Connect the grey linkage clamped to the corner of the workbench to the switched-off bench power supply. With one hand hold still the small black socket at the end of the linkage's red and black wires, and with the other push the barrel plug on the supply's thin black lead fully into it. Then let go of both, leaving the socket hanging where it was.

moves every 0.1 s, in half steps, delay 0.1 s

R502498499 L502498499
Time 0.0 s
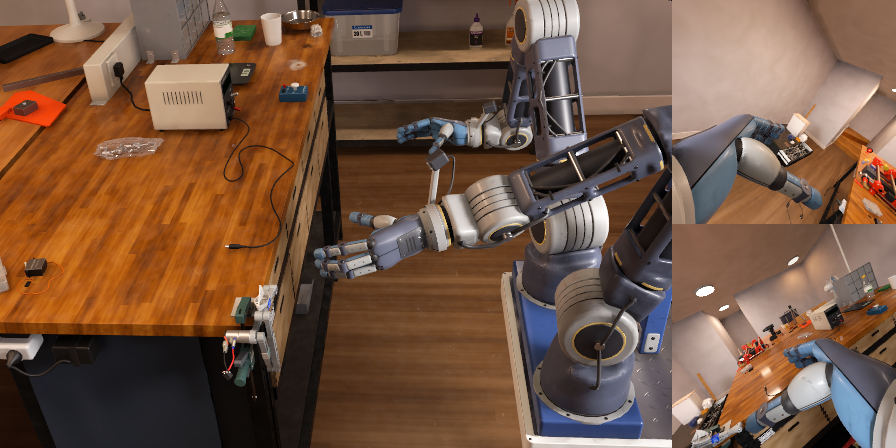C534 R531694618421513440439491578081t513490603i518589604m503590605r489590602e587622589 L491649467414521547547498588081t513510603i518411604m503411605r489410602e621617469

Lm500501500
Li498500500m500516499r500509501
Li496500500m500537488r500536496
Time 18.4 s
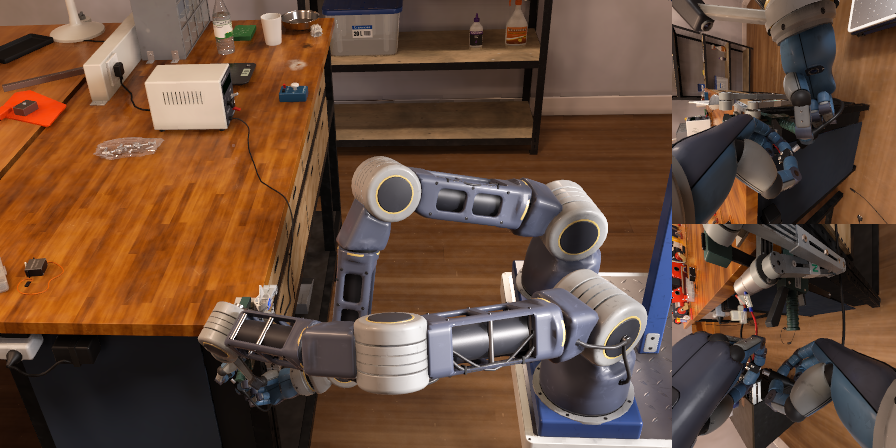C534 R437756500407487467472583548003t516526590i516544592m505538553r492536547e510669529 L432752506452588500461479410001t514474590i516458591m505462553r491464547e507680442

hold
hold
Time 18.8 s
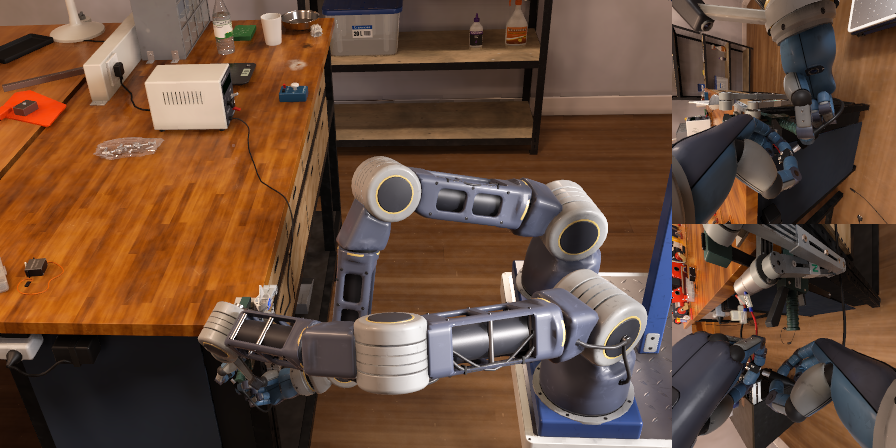C534 R437756500407487467472583548003t515526590i516544592m505538553r492536547e510669529 L432752506452588500461479410001t514474590i516458591m505462553r491464547e507680442

hold
hold
hold
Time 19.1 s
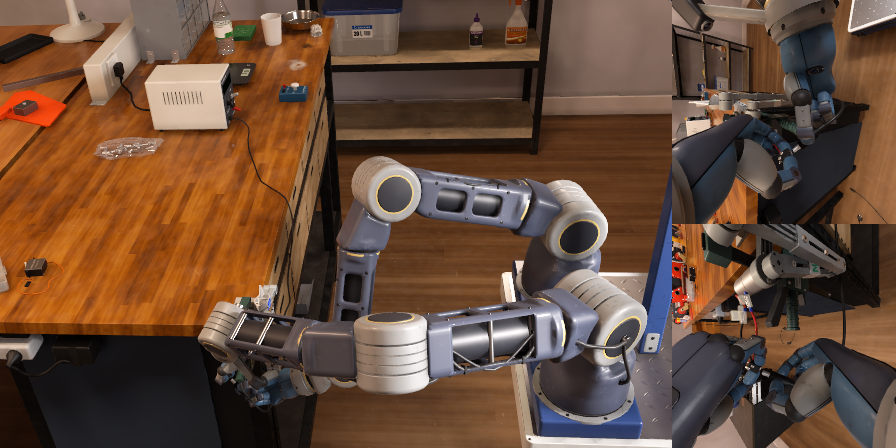C534 R437756500407487467472583548003t515526590i516544592m505538553r492536547e510669529 L432752506452588500461479410001t514474590i516458591m505462553r491464547e507680442

hold
hold
hold
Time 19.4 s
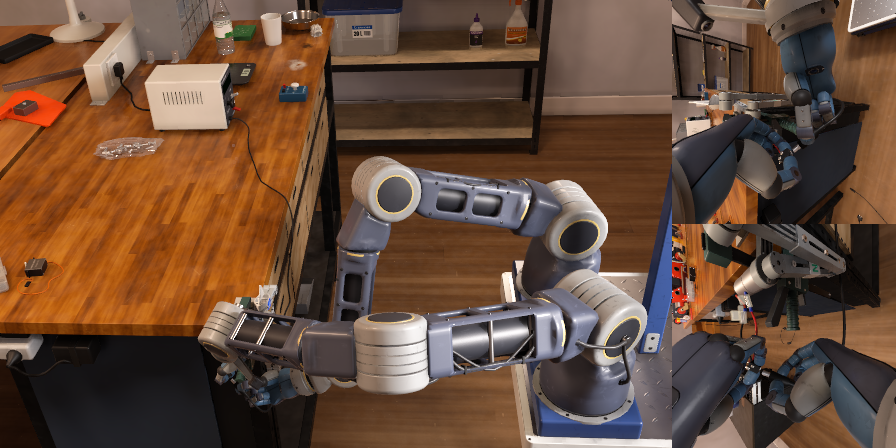C534 R437756500407487467472583548003t515526590i516544592m505538553r492536547e510669529 L432752506452588500461479410001t514474590i516458591m505462553r491464547e507680442

hold
hold
hold
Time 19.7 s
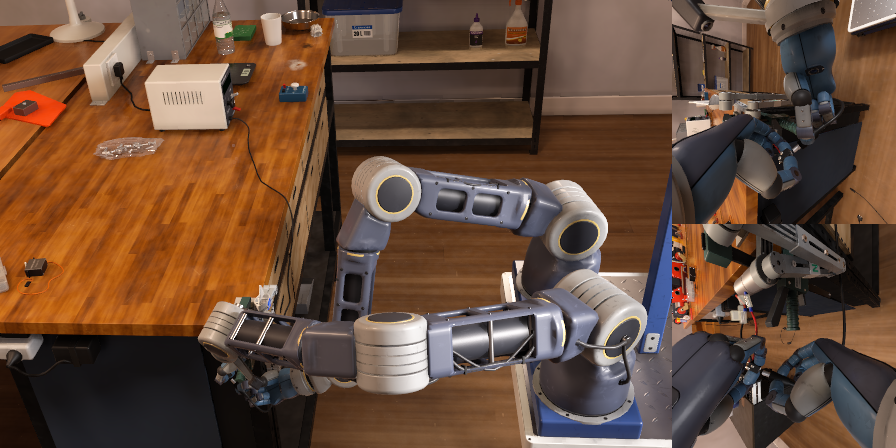C534 R437756500407487467472583548003t515526590i516544592m505538553r492536547e510669529 L432752506452588500461479410001t514474590i516458591m505462553r491464547e507680442

hold
hold
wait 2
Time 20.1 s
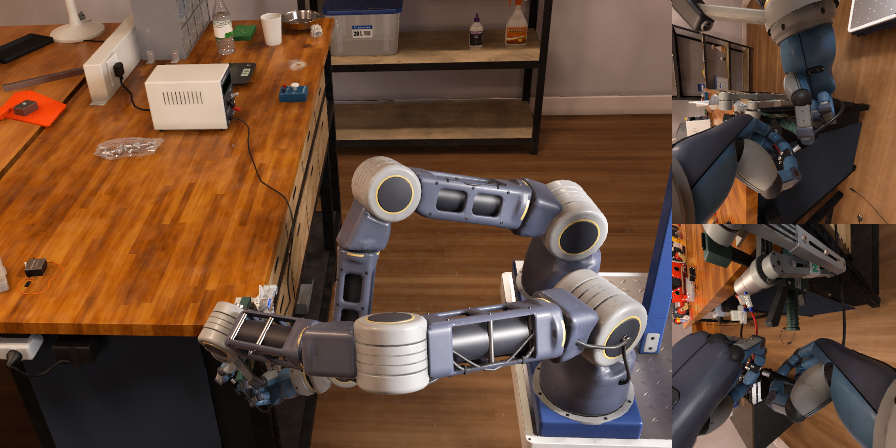C534 R437756500407487467472583548003t515526590i516544592m505538553r492536547e510669529 L432752506452588500461479410001t514474590i516458591m505462553r491464547e507680442

hold
hold
hold
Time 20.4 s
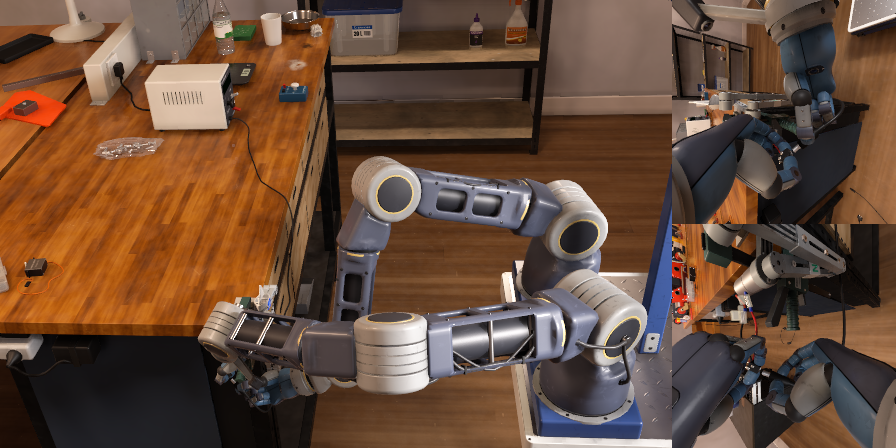C534 R437756500407487467472583548003t515526590i516544592m505538553r492536547e510669529 L432752506452588500461479410001t514474590i516458591m505462553r491464547e507680442

hold
hold
hold
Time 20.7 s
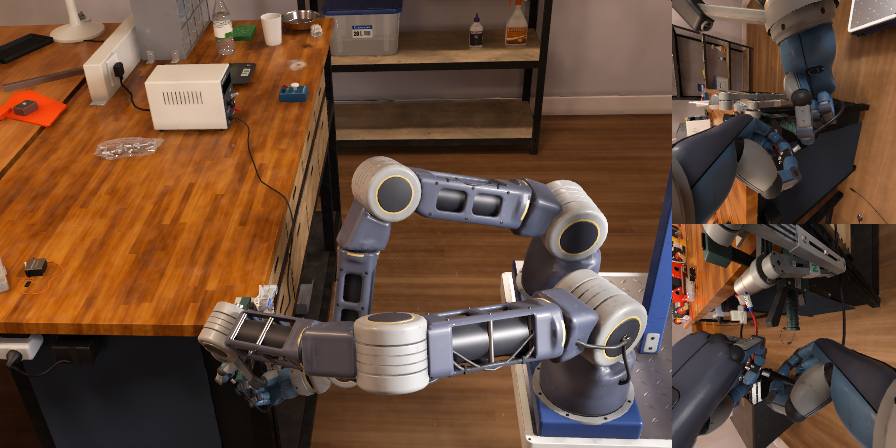C534 R437756500407487467472583548003t515526590i516544592m505538553r492536547e510669529 L432752506452588500461479410001t514474590i516458591m505462553r491464547e507680442

hold
hold
hold
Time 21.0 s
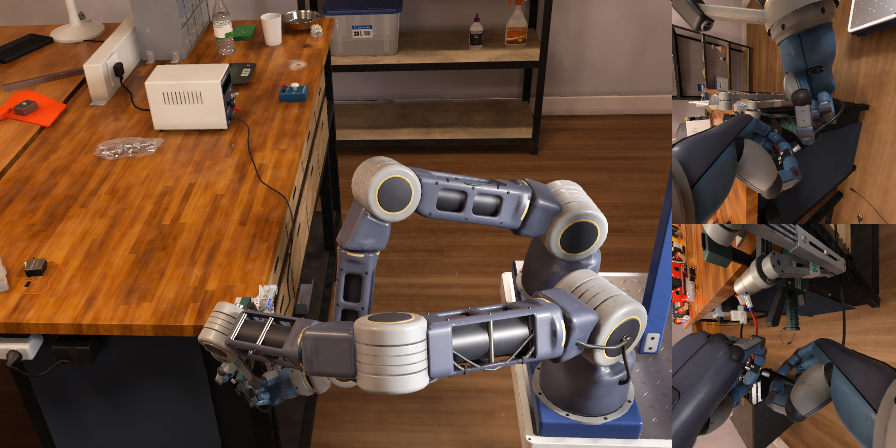C534 R437756500407487467472583548003t515526590i516544592m505538553r492536547e510669529 L432752506452588500461479410001t514474590i516458591m505462553r491464547e507680442

hold
hold
hold
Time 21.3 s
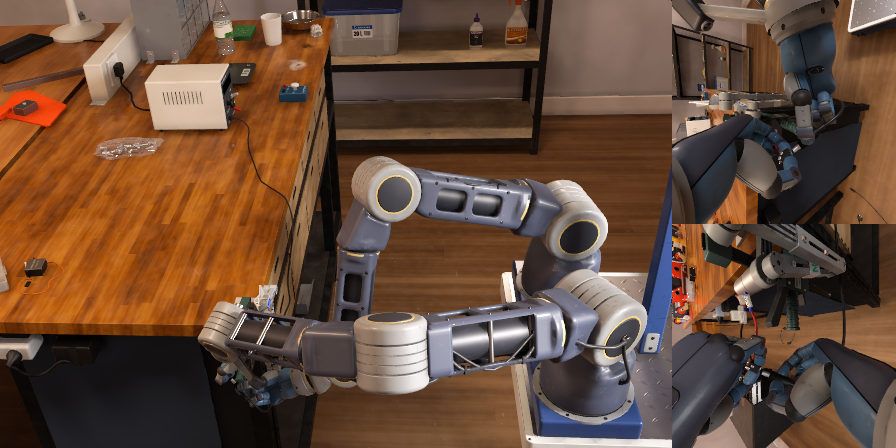C534 R437756500407487467472583548003t515526590i516544592m505538553r492536547e510669529 L432752506452588500461479410001t514474590i516458591m505462553r491464547e507680442

hold
hold
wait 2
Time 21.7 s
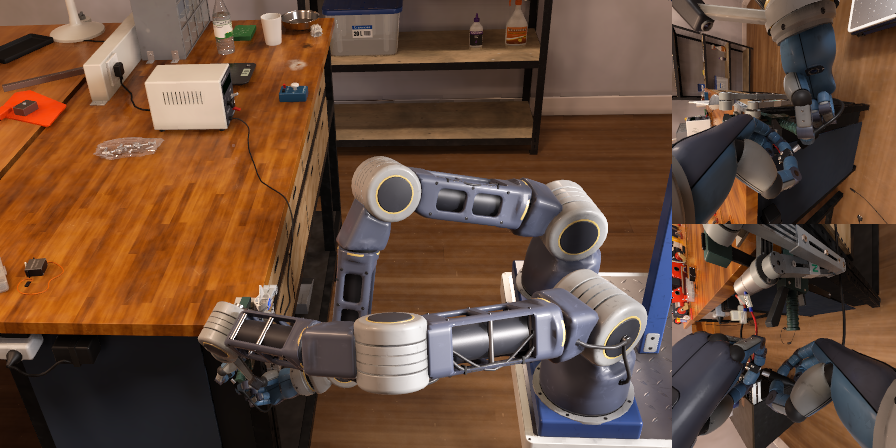C534 R437756500407487467472583548003t515526590i516544592m505538553r492536547e510669529 L432752506452588500461479410001t514474590i516458591m505462553r491464547e507680442

hold
hold
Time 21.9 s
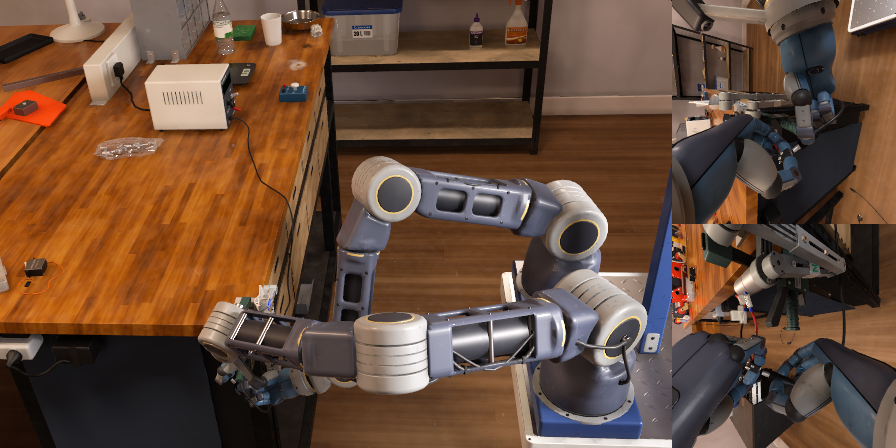C534 R437756500407487467472583548003t515526590i516544592m505538553r492536547e510669529 L432752506452588500461479410001t514474590i516458591m505462553r491464547e507680442

hold
hold
hold
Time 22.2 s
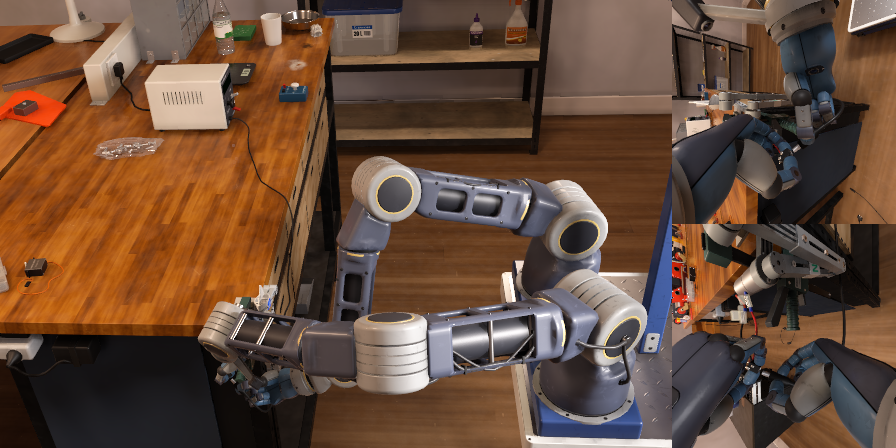C534 R437756500407487467472583548003t515526590i516544592m505538553r492536547e510669529 L432752506452588500461479410001t514474590i516458591m505462553r491464547e507680442

hold
Rt501502499
hold
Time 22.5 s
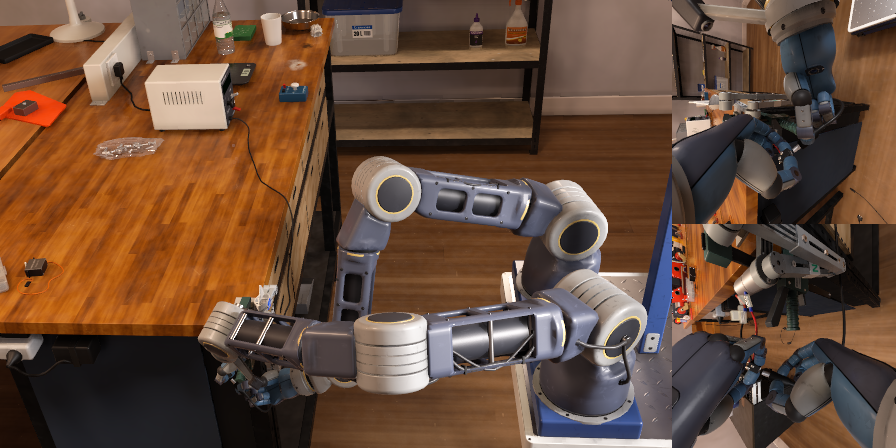C534 R437756500407487467472583548003t515526590i516544592m505538553r492536547e510669529 L432752506452588500461479410001t514474590i516458591m505462553r491464547e507680442

hold
hold
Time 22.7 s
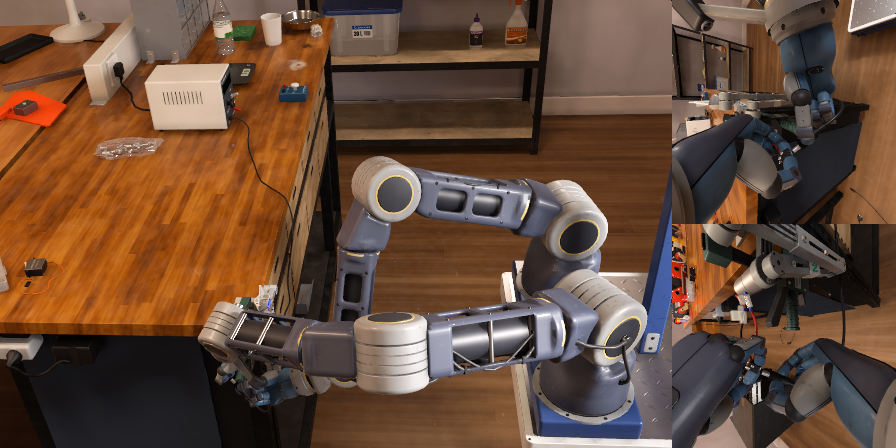C534 R437756500407487467472583548003t515526591i516544592m505538553r492536547e510669529 L432752506452588500461479410001t514474590i516458591m505462553r491464547e507680442

hold
hold
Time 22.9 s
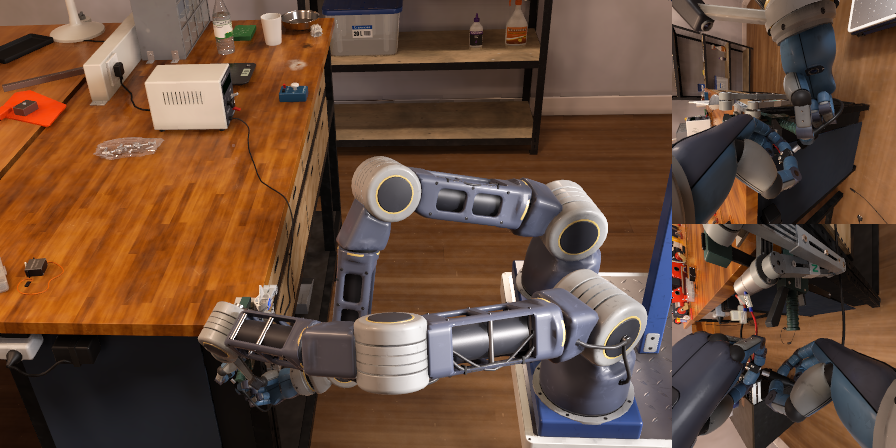C534 R437756500407487467472583548003t515526591i516544592m505538553r492536547e510669529 L432752506452588500461479410001t514474590i516458591m505462553r491464547e507680442

hold
hold
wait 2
